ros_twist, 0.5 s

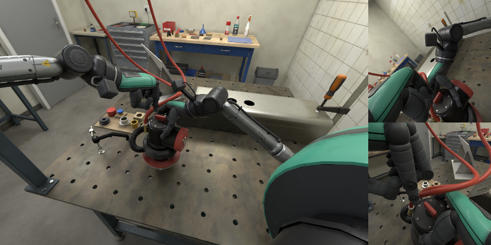R 474 -196 207, 13 63 -77, 97 -23 -2, 77, tips 10 4 124, 21 95 125, 3 98 125, -14 96 121, -27 88 110. L 462 -182 296, 4 -27 -96, -13 95 -27, 0, tips 21 -44 80, 17 -47 124, 6 -44 75, -10 -40 66, -22 -38 60. Base. Head -32 38. Camera 91 -47 564, 64 -42 -64, -53 -85 2

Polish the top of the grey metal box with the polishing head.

right_twist: {linear: {x: 0.000, y: 0.000, z: 0.000}, angular: {x: 0.00, y: 0.00, z: 0.00}}
right_gripper: {position: 0.063}
right_thumb: {thumb_x: 0.000, thumb_y: 0.000, thumb_z: 0.000}
right_index: {index_x: 0.000, index_y: 0.000, index_z: 0.000}
right_middle: {middle_x: 0.000, middle_y: 0.000, middle_z: 0.000}
right_ring: {ring_x: 0.000, ring_y: 0.000, ring_z: 0.000}
right_little: {little_x: 0.000, little_y: 0.000, little_z: 0.000}
left_twist: {linear: {x: -0.001, y: -0.001, z: 0.001}, angular: {x: 0.00, y: 0.00, z: 0.00}}
left_gripper: {position: 0.000}
left_thumb: {thumb_x: 0.000, thumb_y: 0.000, thumb_z: 0.000}
left_index: {index_x: 0.000, index_y: 0.000, index_z: 0.000}
left_middle: {middle_x: 0.000, middle_y: 0.000, middle_z: 0.000}
left_ring: {ring_x: 0.000, ring_y: 0.000, ring_z: 0.000}
left_little: {little_x: 0.000, little_y: 0.000, little_z: 0.000}
cmd_vel: {linear: {x: 0.000, y: 0.000}, angular: {z: 0.000}}
head: {pan: 0.00, tilt: 0.00}
